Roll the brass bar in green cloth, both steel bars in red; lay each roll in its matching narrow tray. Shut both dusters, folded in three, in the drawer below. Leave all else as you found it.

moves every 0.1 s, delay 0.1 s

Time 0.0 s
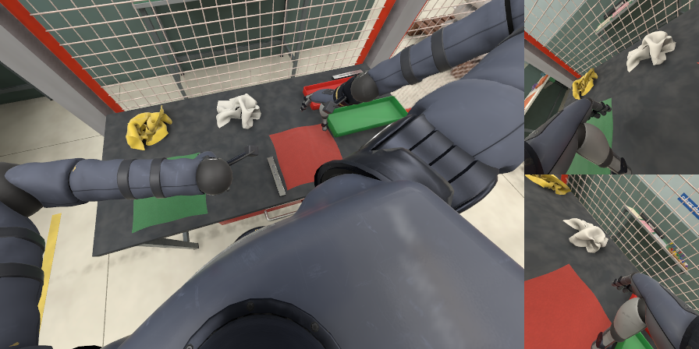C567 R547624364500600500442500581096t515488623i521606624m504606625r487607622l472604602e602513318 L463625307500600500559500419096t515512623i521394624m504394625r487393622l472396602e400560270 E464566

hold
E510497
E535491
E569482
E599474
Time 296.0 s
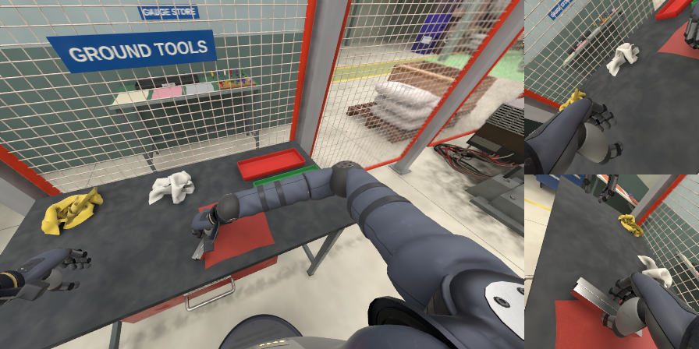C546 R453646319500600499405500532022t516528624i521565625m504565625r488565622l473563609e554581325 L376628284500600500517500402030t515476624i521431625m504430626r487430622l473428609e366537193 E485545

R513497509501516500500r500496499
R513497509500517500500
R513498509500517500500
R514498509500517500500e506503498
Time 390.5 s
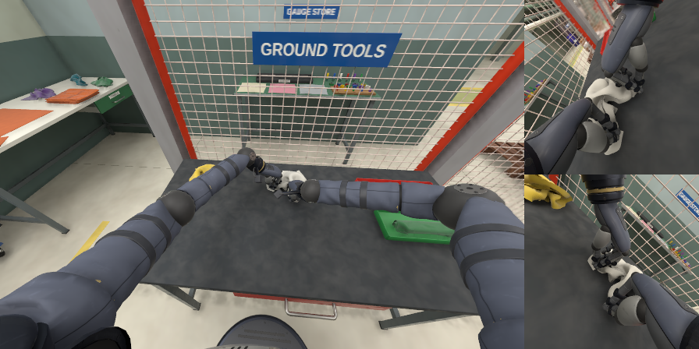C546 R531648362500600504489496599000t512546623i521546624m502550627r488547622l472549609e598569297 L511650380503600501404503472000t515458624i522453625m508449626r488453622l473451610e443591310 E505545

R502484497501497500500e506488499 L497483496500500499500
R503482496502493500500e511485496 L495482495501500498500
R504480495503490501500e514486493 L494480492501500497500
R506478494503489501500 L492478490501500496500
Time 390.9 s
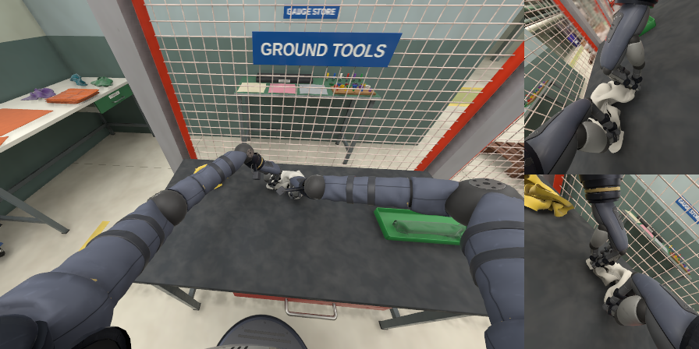C546 R531641360499600506482494598000t512546623i521546624m502550627r488547622l472549609e603563295 L509643378505600502404505472000t515458624i522453625m508449626r488453622l473451610e435591310 E505545

R506480494503490501500 L492480491e477498497
R505484495502492501500 L493484492500500498500e483497499
R503491498 L497491496500500498500m497511494e491499499
R501498500500499500500 L499498499
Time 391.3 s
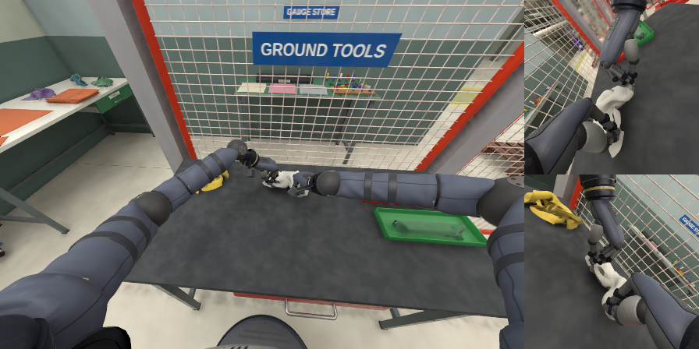C546 R534633358497599510469489595000t512547623i521546624m502550627r488547622l472549609e608558292 L506635375509600503405510472000t515458624i522453625m508449626r488453622l473451610e427591309 E505545

Rt507530483
hold
Lt507474485m504512494
R500500499 Lt507476487m503510495
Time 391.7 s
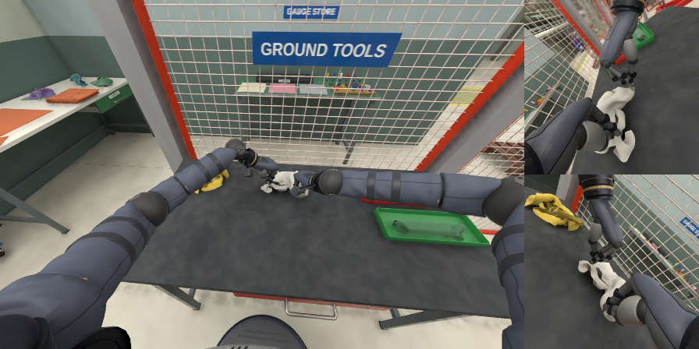C546 R534633358497599510469489594000t512546623i521546624m502550627r488547622l472549609e608558291 L506635375510599503405510472000t512449620i521455624m502451625r488453621l473451610e427591309 E505545

hold
hold
Lt502510504i499495502m501499500r500496500l500496500
hold
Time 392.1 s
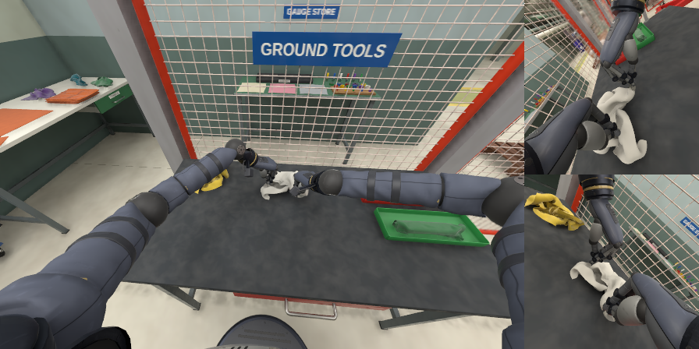C546 R534633358497599510469489594000t512547623i521546624m502550627r488547622l472549609e608558291 L506635375510599503405510472000t513448621i521455624m502451625r488453621l473451610e427591309 E505545

hold
Lt503502500i499502499m501502498
Lt502501499i500502499
Lt501503500i501500500m500502499
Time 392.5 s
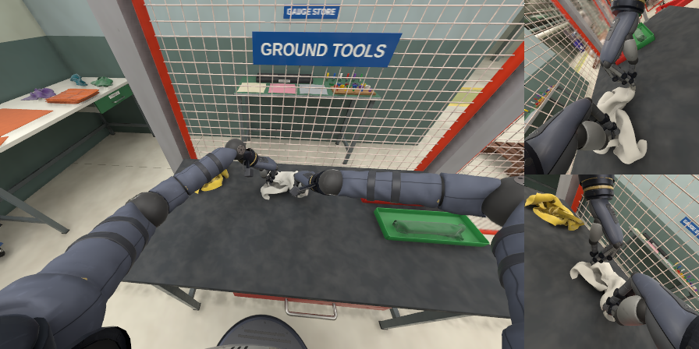C546 R534633358497599510469489594000t512547623i521546624m502550627r488547622l472549609e608558291 L506635375510599503405510472000t513450622i521452625m503449626r488449621l473447610e427591309 E505545

Lt501506501i502497501m500501500
Lt500505501
Li502497501
Li503495501m499499500
R500498500 L496497499499498499500t499511501i502490502m500494501r499495501l499495501
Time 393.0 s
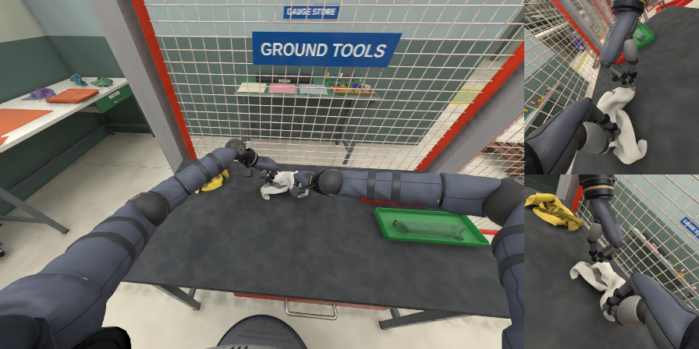C546 R534633358497599510469489594000t512547623i521546624m502550627r488547622l472549609e608558291 L506635375510599503405510472000t513451620i523453624m503450625r488449621l473447610e427591309 E505545

R500496501501500500500 L490494498498496499500t498523502i503480504m499482502r499489501l498485501
R500493501501499500500 L485492497497495498500t498532502i503471504m499478502r498476502l499479500
R500491501501499500500 L483492496496494497500t500527502i502474503m500483500r501483500
R500490501501499501500 L482492495495494497500t501515501i499482500m501487499r501490499
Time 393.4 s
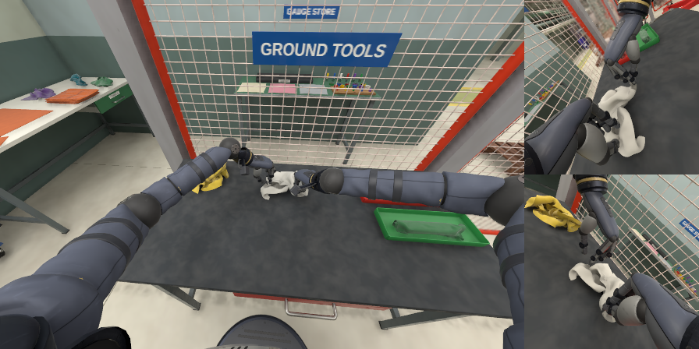C546 R534630359497599511468488594000t512547623i521546624m502550627r488547622l472549609e609557291 L501631373513599499407512464033t511479622i525432629m502430627r486429623l471428610e421591307 E505545

R500491500501499501500 L482491494496493497500t502505501i499491499r501494498l501493499
R500490500501499500500 L482491494496493497500i498492498m501496499
R500489500501499500500 L482492493495494497500i498495498
R500488500 L481492493495493497500i498495498
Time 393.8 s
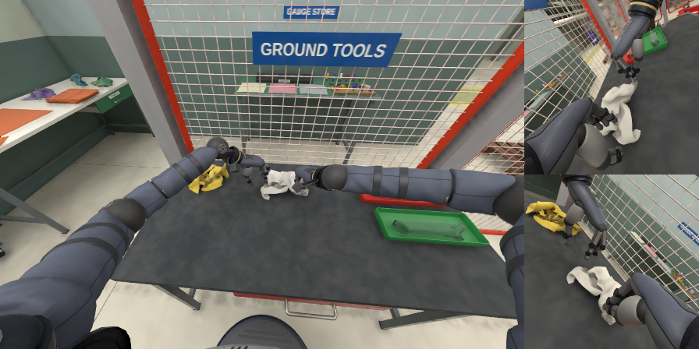C546 R534626359496599513467486593000t512547623i521546624m502550627r488547622l472549609e610555290 L493628370518598494412513454046t513484623i523424628m503423626r487424621l472422609e412591303 E505545

R500488499501499501500 L481493492496493497500t501499501i499498498
R500488499502498501500 L480494491495493495500i500501498
R500487499503498501500 L480493491494493493500i500502498m501500500
R499486498504498501500e505492496 L480493490494493493500t501499500i499501499
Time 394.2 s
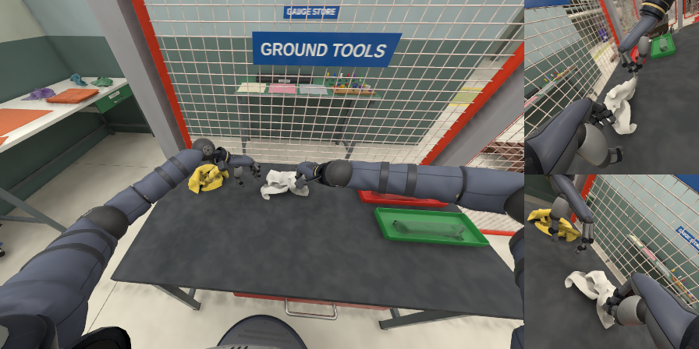C546 R534620359494599516465483592000t512547623i521546624m502550627r488547622l472549609e612553288 L484624366526596489419516443045t514483624i522424626m503423625r487423621l472421609e403592298 E505545

R499486496504498502500e506493495 L479494489494492492500
R500485495503498502500e508497493 L478495488494492492500
R500484495503498501500e506498493 L478495486494492492500t501500500
R499484495504498501500e507495493 L479495485494492492500
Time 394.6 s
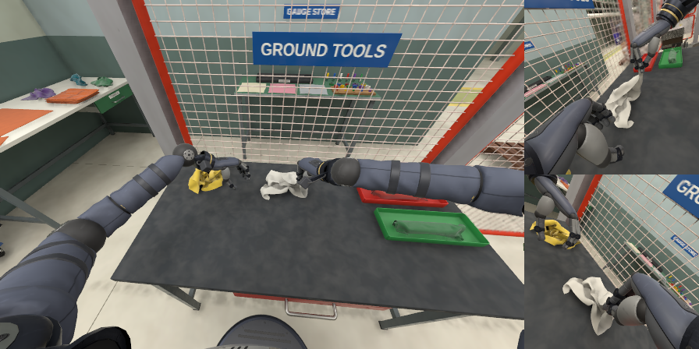C546 R534614357491597521462477590000t512547623i521546624m502550627r488547622l472549609e615551286 L475622361539591485429520432044t514483624i521424626m504423625r487423621l472421609e393593289 E505545

R499483495504498502500 L479496486494493493500
R499486495 L482496488495494494500e481495482
R500489496502499501500 L486498490496495495500
R499494498 L492499495
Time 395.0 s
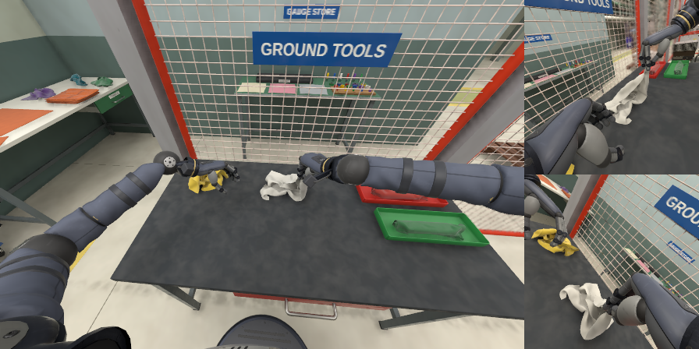C546 R533608356489596525461473588000t512547623i521546624m502550627r488547622l472549609e617549284 L469620356548586483437521425044t515483624i521423626m504423625r487423621l472421609e386592282 E505545

L498499498499500499500
L501500500499500500500
hold
L500500500
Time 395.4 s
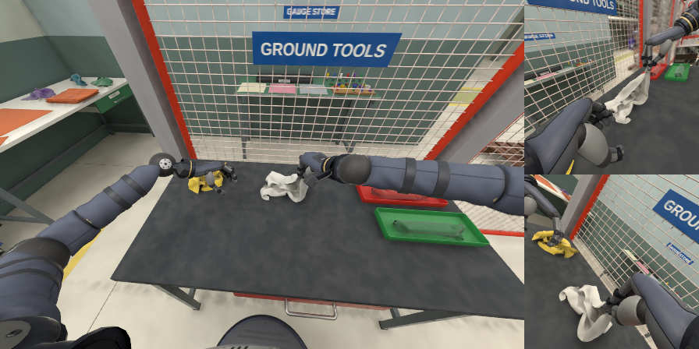C546 R533607355488596525461472588000t512547623i521546624m502550627r488547622l472549609e617549283 L467620355550585482439520423044t515483624i521423626m504423625r487423621l472421609e384592280 E505545

hold
hold
hold
R500492497502499501500 L498500499500499498500
R500484494505498502500 L495500497499498497500
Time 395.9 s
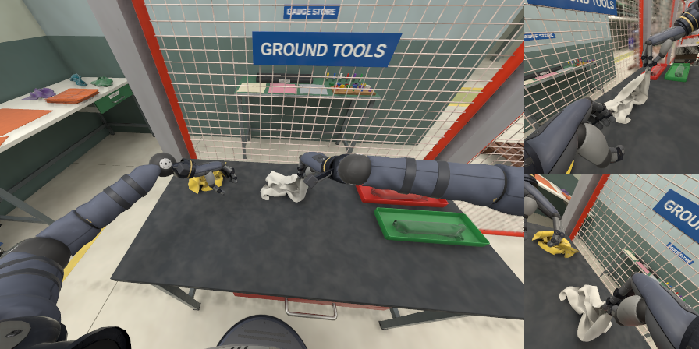C546 R533606355488596526461472587000t512547623i521546624m502550627r488547622l472549609e617549283 L467619355550585482439520423044t515483624i521423626m504423625r487423621l472421609e384592280 E505545

R500477492507497504500 L493499494498497496500
R500474491508496505500 L493498494498496495500
R500474492509496504500 L493499494498496495500
R499475492509496504500 L493499495498496495500
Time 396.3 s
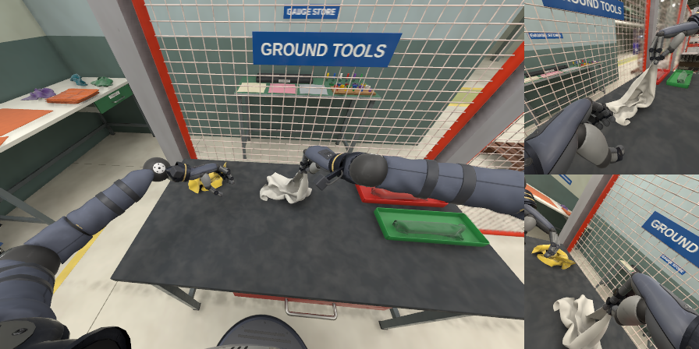C546 R533596352481592536458460582000t512547623i521546624m502550627r488547622l472549609e622549278 L465619353557581483445522420044t515483624i521423626m504423625r487423621l472421609e382592276 E505545

R499475492508496505500e509497486 L494499495498496494500
R499474492508496505500 L494500494497497495500
R499474493508496504500 L495499494498497496500
R499475494508497504500 L496499494499497496500
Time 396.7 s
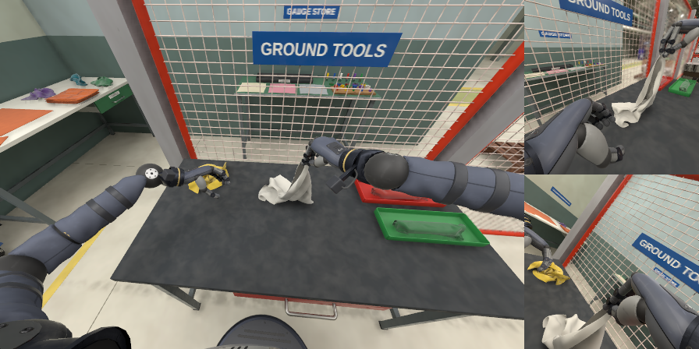C546 R532583349472584547457445572000t512547623i521546624m502550627r488547622l472549609e627548270 L462618350564575484452524416044t515483624i521423626m504423625r487423621l472421609e378592270 E505545

R499475494507497505500 L496499495499497497500
R499476494506497505500 L496499495499498497500
R498476493507497505500 L497499495499498497500
R498476494507497504500 L497499495499498498500
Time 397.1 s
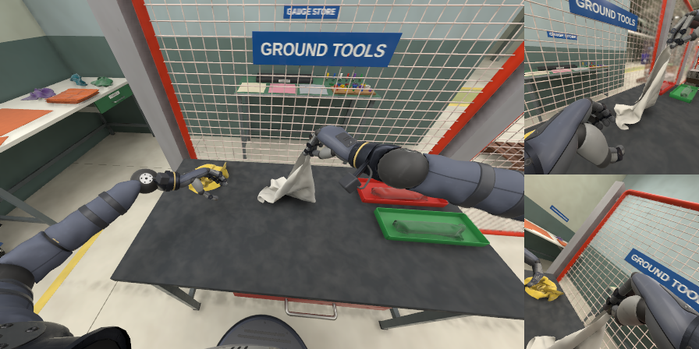C546 R531573347465577553458436565000t512547623i521546624m502550627r488547622l472549609e628549267 L460618348568572485456525414044t515483624i521423626m504423625r487423621l472421609e377591267 E505545

R498476495506497504500 L497498495499497498500
R498477495506498505500 L497499495499497497500
R498482495505498504500 L498499495
R499486497504498503500e502499496 L498499497500499499500
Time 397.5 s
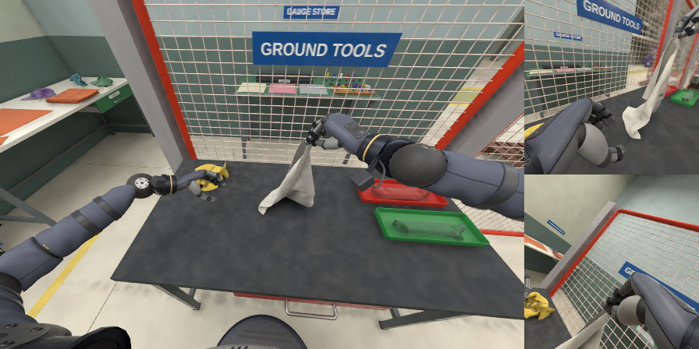C546 R530562344458569558460428557000t512547623i521546624m502550627r488547622l472549609e630549264 L459617346571569487460525412044t515483624i521423626m504423625r487423621l472421609e375590263 E505545

R500492499e502497497 L499500498500499499500
R500498500501500500500
R500500500
hold
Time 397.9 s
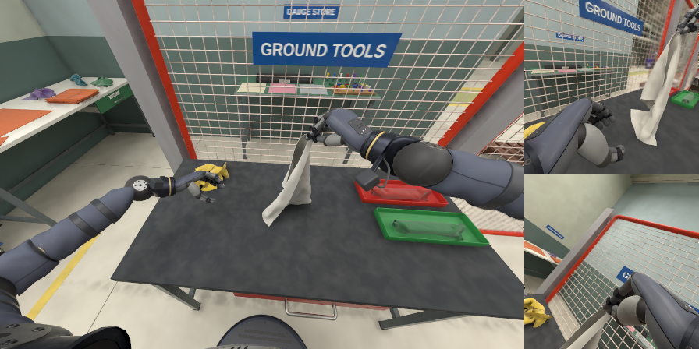C546 R530559344456567560461426554000t512547623i521546624m502550627r488547622l472549609e631549263 L459617345572568488461525411044t515483624i521423626m504423625r487423621l472421609e374590262 E505545

hold
hold
hold
hold
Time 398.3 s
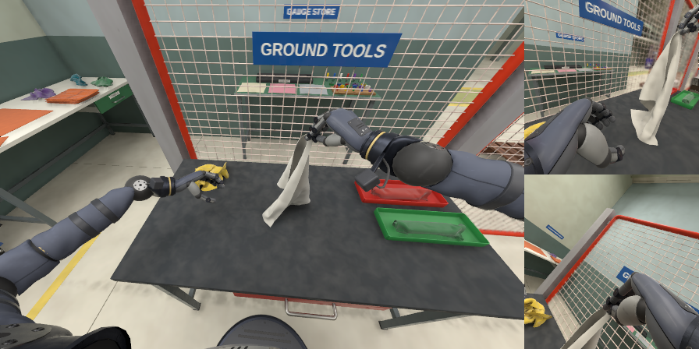C546 R530559344456567560461426554000t512547623i521546624m502550627r488547622l472549609e631549263 L459617345572568488461525412044t515483624i521423626m504423625r487423621l472421609e374590262 E505545

hold
hold
hold
hold
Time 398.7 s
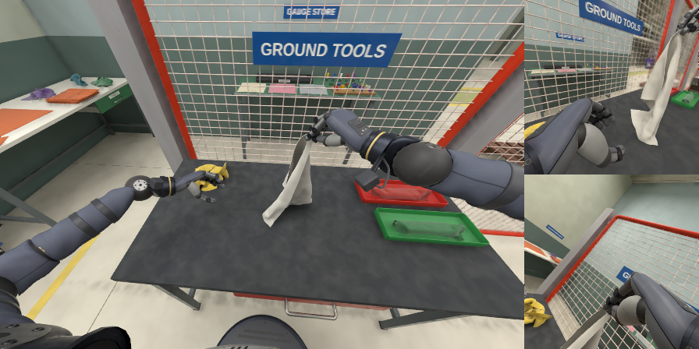C546 R530560344456567560461426554000t512547623i521546624m502550627r488547622l472549609e631549262 L459617345572568488461525412044t515483624i521423626m504423625r487423621l472421609e374590262 E505545

hold
hold
hold
hold
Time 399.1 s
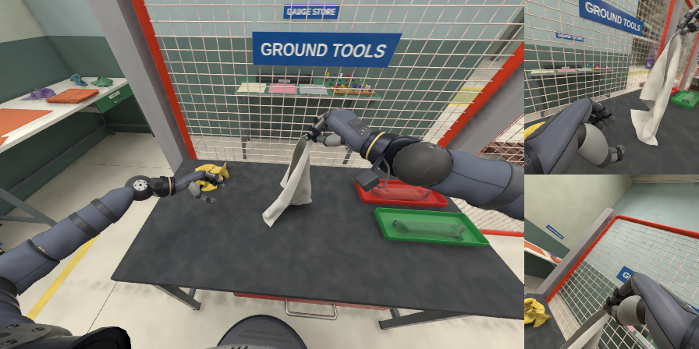C546 R530560344456567560461426554000t512547623i521546624m502550627r488547622l472549609e631549262 L459617345572568488461525412044t515483624i521423626m504423625r487423621l472421609e374590262 E505545

hold
hold
hold
hold
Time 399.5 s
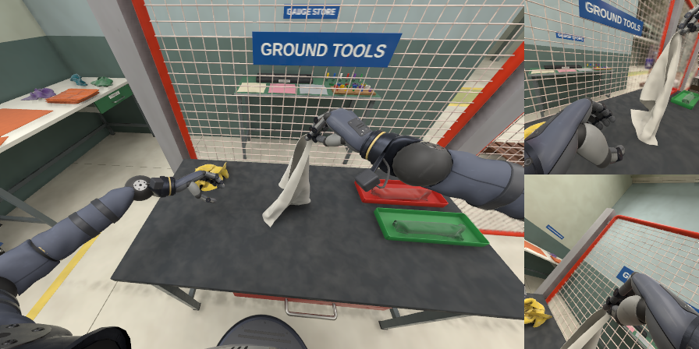C546 R530560344456567560461426554000t512547623i521546624m502550627r488547622l472549609e631549262 L459617345572568488461525412044t515483624i521423626m504423625r487423621l472421609e374590262 E505545

hold
hold
hold
hold
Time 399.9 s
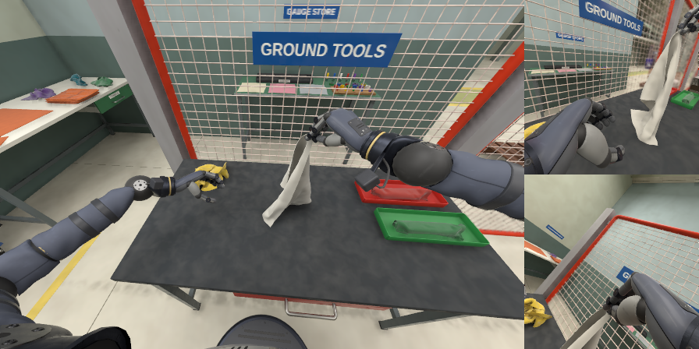C546 R530560344456567560461426554000t512547623i521546624m502550627r488547622l472549609e631549262 L459617345572568488461525412044t515483624i521423626m504423625r487423621l472421609e374590262 E505545

hold
hold
hold
hold
hold
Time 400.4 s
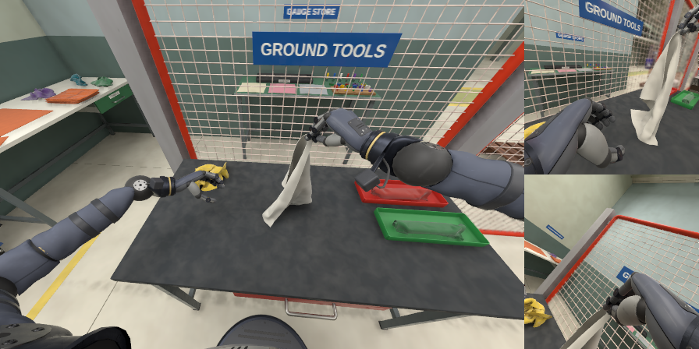C546 R530560344456567560461426554000t512547623i521546624m502550627r488547622l472549609e631549262 L459617345572568488461525412044t515483624i521423626m504423625r487423621l472421609e374590262 E505545

hold
hold
hold
hold
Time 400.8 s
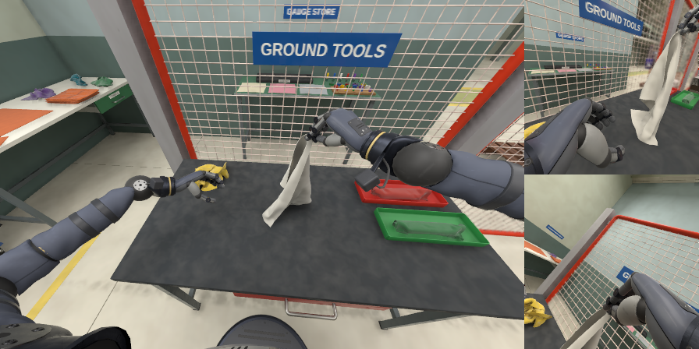C546 R530560344456567560461426554000t512547623i521546624m502550627r488547622l472549609e631549262 L459617345572568488461525412044t515483624i521423626m504423625r487423621l472421609e374590262 E505545

hold
hold
hold
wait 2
R500499501500504500500
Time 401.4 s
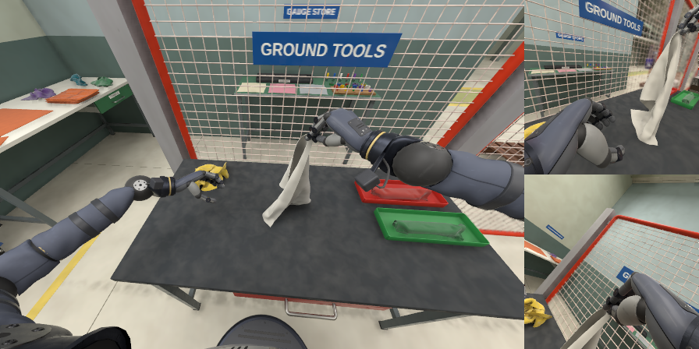C546 R530560344456567560461426554000t512547623i521546624m502550627r488547622l472549609e631549262 L459617345572568488461525412044t515483624i521423626m504423625r487423621l472421609e374590262 E505545

R501499503500508500500
R501499504499511500500
R501499504499514500500
R500499504500515500500
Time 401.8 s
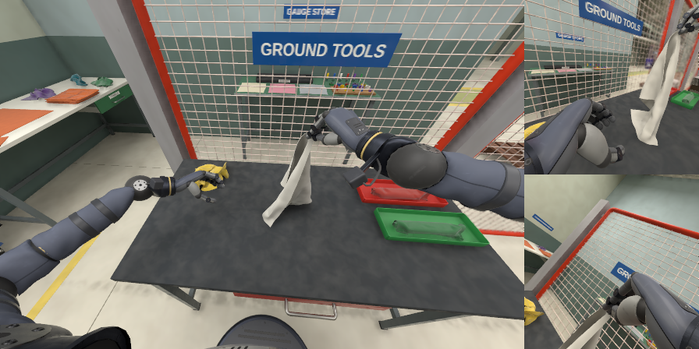C546 R530559346465567565468426559000t512547623i521546624m502550627r488547622l472549609e629550265 L459617345572568488461525412044t515483624i521423626m504423625r487423621l472421609e374590262 E505545

R500500504500514500500
R501499505499514500500
R501499505499515499500e485495523
R501499505500515499500e484493523
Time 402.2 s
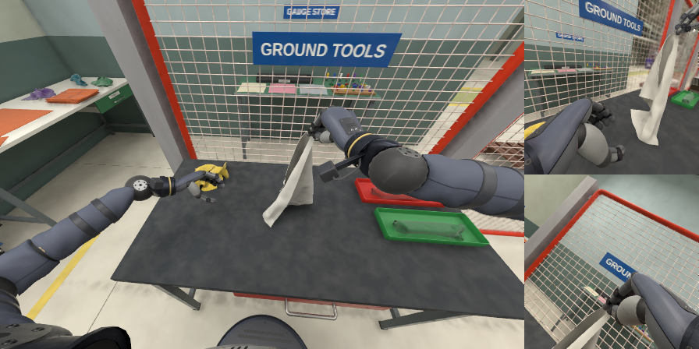C546 R531559348482568571484427566000t512547623i521546624m502550627r488547622l472549609e623550276 L459617345572568488461525412044t515483624i521423626m504423625r487423621l472421609e374590262 E505545

R500499505500514500500
R501499505499514500500 L500500500
R501498505499515499500
R501499505499515499500
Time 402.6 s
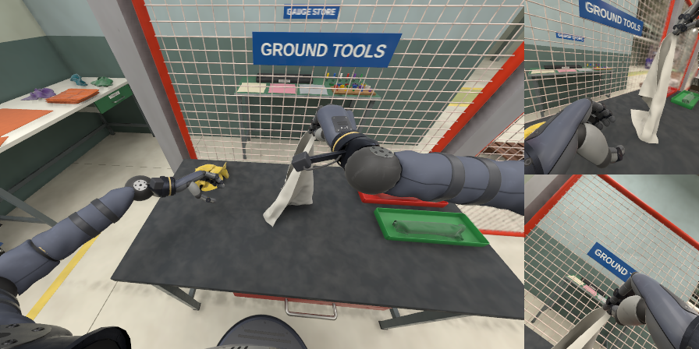C546 R533559350496569573497427569000t512547623i521546624m502550627r488547622l472549609e617548283 L459617345572568488461525412044t515483624i521423626m504423625r487423621l472421609e374590262 E505545

R501499505500514499500
R500499504500512500500
R500499503500509500500
R501500501500505499500e492495506
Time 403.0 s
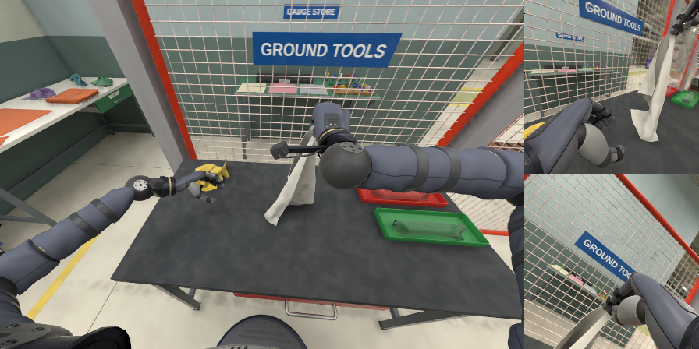C546 R533558352510569572510428568000t512547623i521546624m502550627r488547622l472549609e608547292 L459617345572568488461525411044t515483624i521423626m504423625r487423621l472421609e374590262 E505545

hold
hold
hold
hold
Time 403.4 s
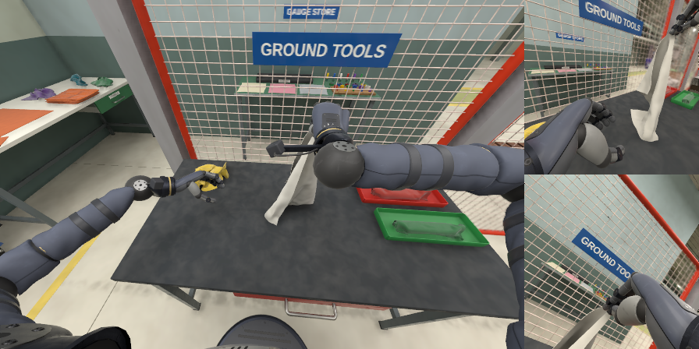C546 R534558352513569571512427568000t512547623i521546624m502550627r488547622l472549609e605546294 L459617345572568488461525412044t515483624i521423626m504423625r487423621l472421609e374590262 E505545

hold
hold
hold
hold
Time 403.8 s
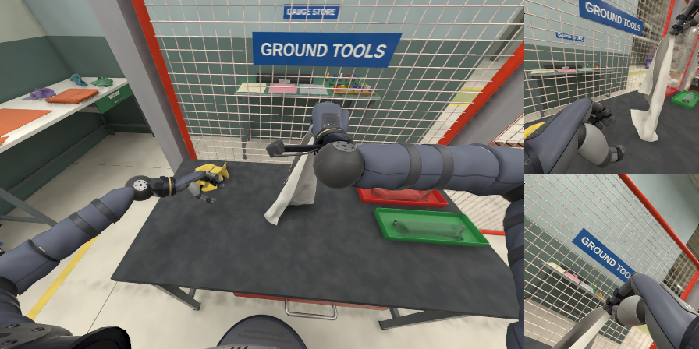C546 R534558352513569571512428568000t512547623i521546624m502550627r488547622l472549609e606546294 L459617345572568488461525412044t515483624i521423626m504423625r487423621l472421609e374590262 E505545

hold
hold
hold
hold
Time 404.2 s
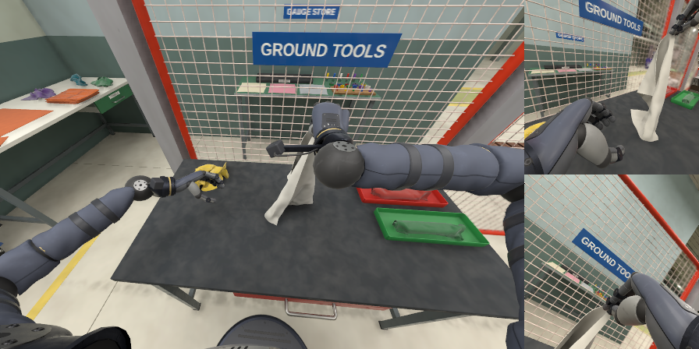C546 R534558352513569571512428568000t512547623i521546624m502550627r488547622l472549609e606546294 L459617345572568488461525412044t515483624i521423626m504423625r487423621l472421609e374590262 E505545

hold
hold
hold
hold
